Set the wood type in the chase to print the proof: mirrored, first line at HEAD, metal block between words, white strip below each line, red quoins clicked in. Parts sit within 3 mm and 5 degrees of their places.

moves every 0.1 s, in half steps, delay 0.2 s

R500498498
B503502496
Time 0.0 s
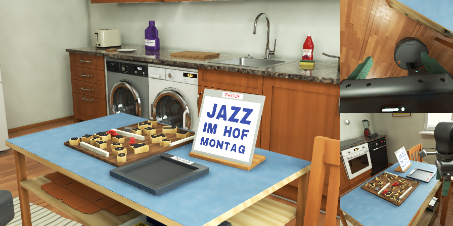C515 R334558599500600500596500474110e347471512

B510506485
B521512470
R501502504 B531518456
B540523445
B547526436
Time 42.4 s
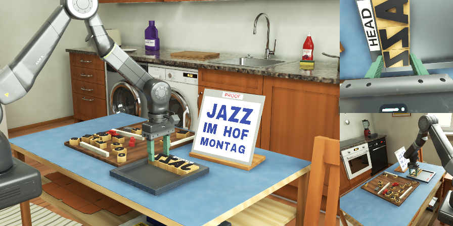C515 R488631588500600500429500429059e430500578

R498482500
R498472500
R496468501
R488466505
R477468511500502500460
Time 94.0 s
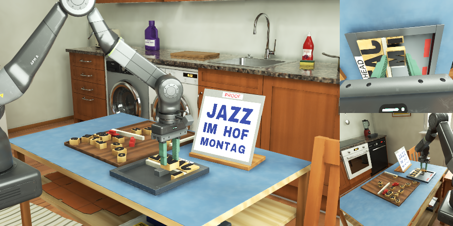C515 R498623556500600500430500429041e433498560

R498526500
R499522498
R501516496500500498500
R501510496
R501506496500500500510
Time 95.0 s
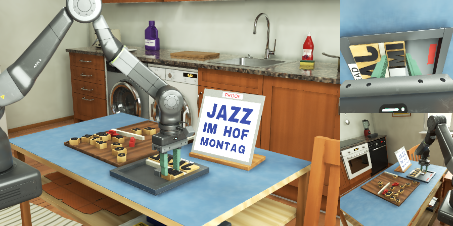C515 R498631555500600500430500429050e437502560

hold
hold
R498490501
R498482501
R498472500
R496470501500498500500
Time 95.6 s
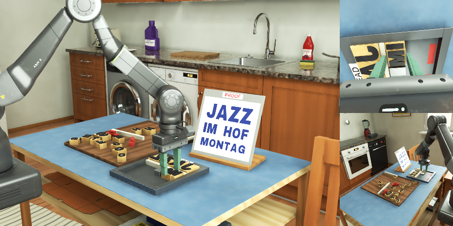C515 R498630555500600500430500429045e437502560

R495476511500492500500
R492488523500486500505
R489494543498478500500
R485492558500470500500
R482490578500464500500
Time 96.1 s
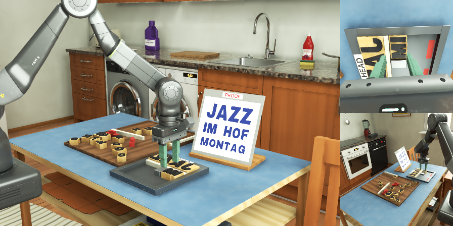C515 R497625559500600500435500424045e434499561

R480490590500462500500
R477490601500462500500
R476490603500464498500
R476492605500464498500
R476492605502462500500
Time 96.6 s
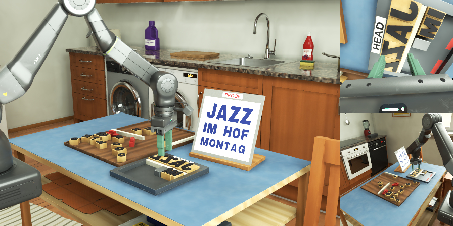C515 R493623582500600500464499407050e429498572

R476494603502462500500
R476496603500462500500
R476498603500462500500
R476498605500462500500
R478500604502464500500
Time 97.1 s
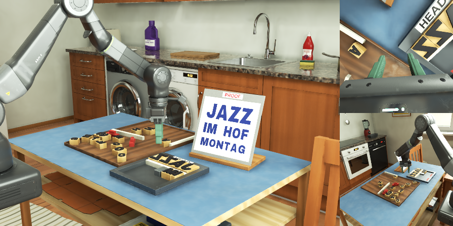C515 R488622610500600500498500400050e424499586

R478500604502464500500
R476502603500462500500
R476504605500462500500
R476506603502462500500
R479506602502464500500
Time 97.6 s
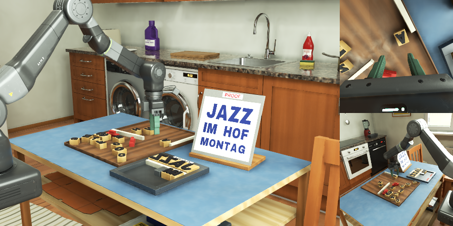C515 R482622638500600499532499405050e420505600

R479506600500464500500
R478506596500462500500
R482506582502464499500
R486504565502468499500
R489502543500474500500
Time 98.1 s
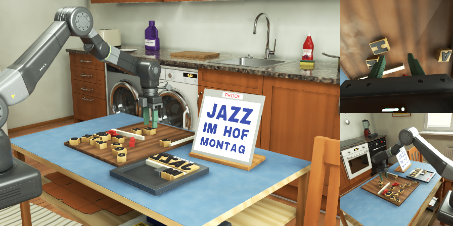C515 R477624665500600499563500422050e416515614

R493502527500482500500
R497500512502490500500
hold
hold
hold
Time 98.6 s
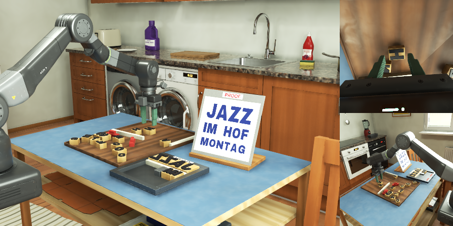C515 R475625674500600500576500435050e415521620

hold
R500498498
R501498496
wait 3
R499510498
R499522498
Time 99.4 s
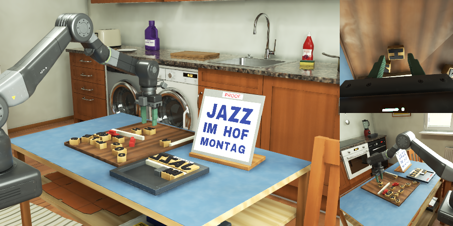C515 R475625674500600500576500434050e415521620

R500526498
R500520500
R499514498
R499508498
hold
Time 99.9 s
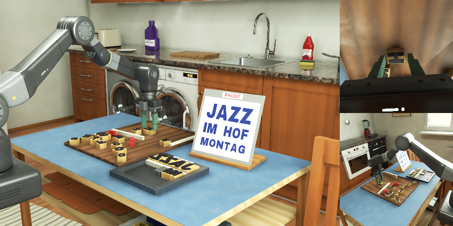C515 R475630674500600500576500434050e416523621

R500500500
R498500500500500500486
hold
R499498498
hold
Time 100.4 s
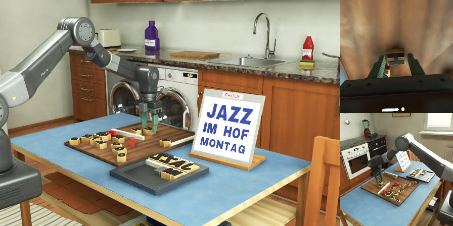C515 R475631674500600500576500434050e416524621

hold
hold
R500496498
R500490498500500500495
R499484498
R498474500
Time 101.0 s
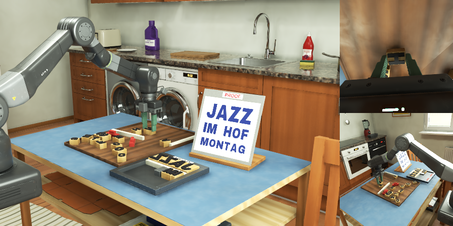C515 R475631674500600500576500434041e416524621

R499466498
R501468488500494500500
R502474474500486500500
R503480455500476500500
R505484439500470500500
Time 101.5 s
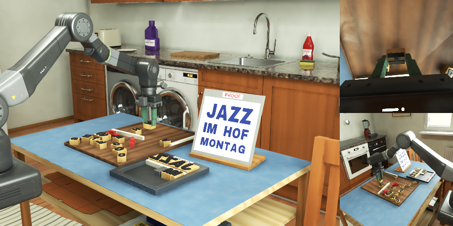C515 R476624672500600500578500437041e415520619

R507486423500464500500
R508488409500462500500
R509488399500462500500
R509490397500462500500
R509490397498462500500
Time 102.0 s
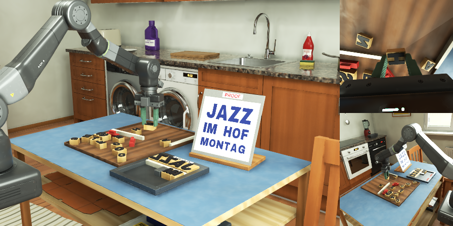C515 R477621653500600500593500463041e416510610

R510492395498462500500
R510494395500462500500
R509496397500462500500
R509498397498462500500
R509500397498462500500
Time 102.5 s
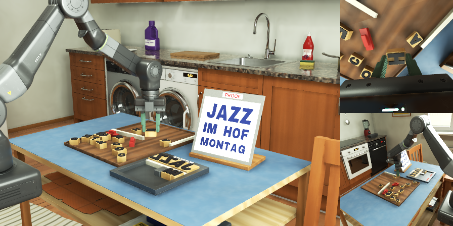C515 R480619626500600501600500498041e418500595

R510502395500462498500
R508504395500462500500
R507504397498462500500
R509506399498462500500
R508506401500462500500
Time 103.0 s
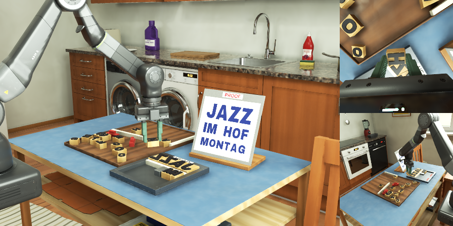C515 R482620598500600500595500533041e420494582

R509506405500462500500
R506506417498464500500
R504506433498466500500
R503504455500474498500
R501502471500482500500
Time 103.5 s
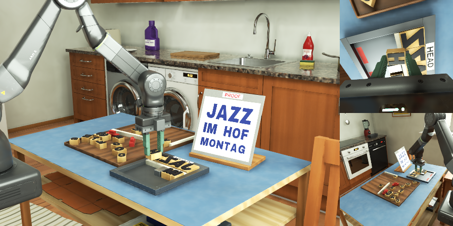C515 R484622573500600500578500563041e424493570

hold
hold
R498498501500500498500
hold
hold
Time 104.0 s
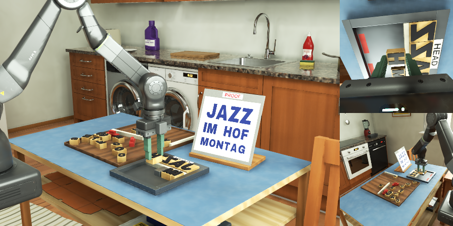C515 R485623568500600500570500571041e426493566

hold
hold
hold
R496498501
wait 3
R498508500
R499518498
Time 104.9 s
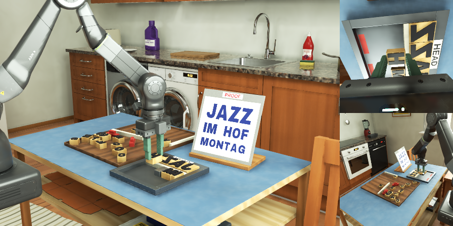C515 R485623568500600500570500571041e425493566

R500526498
R500526498
R501522496
R501516494
R504510493
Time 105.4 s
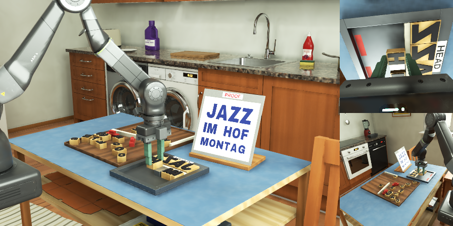C515 R485628568500600500570500571041e429496567

R506504491
R506500491
R503500495500500500510
R500500498500500500504
hold
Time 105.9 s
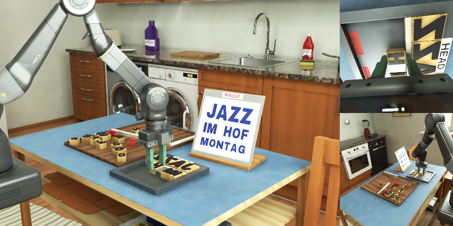C515 R487631566500600500570500571041e431498566

hold
hold
hold
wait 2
R498490500
R498480500
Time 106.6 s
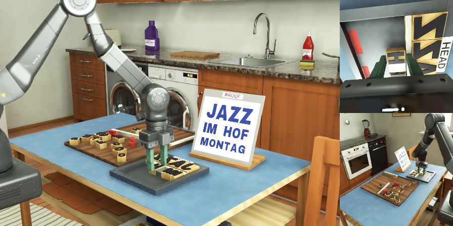C515 R487631566500600500570500571045e432498566

R498472500
R496470501
R490478508
R483486516500498500505
R474490531
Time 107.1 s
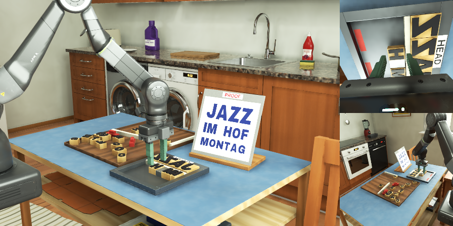C515 R487626566500600500571500571045e429495565

R463488542500498500500
R451486556
R443486564500498500500
R439490569500496500500
R436492573
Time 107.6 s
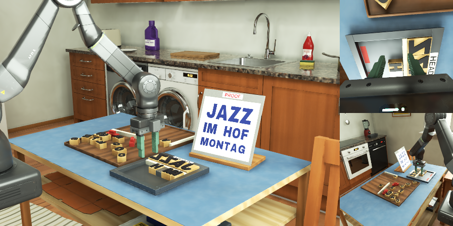C515 R478623577500600500569500572050e422492570

R436498575500498500500
R436502573
R437508571502498500500
R442510566502498500500
R449510557500498500500
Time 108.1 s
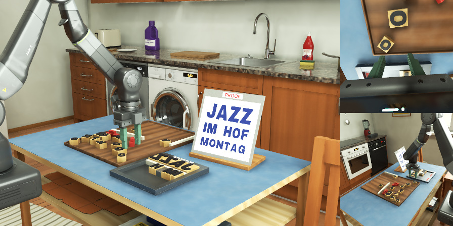C515 R462622597500600500568500574050e412488580

R458508545500498500500
R471506532
R483504518502498500500
R492502508
R496500501
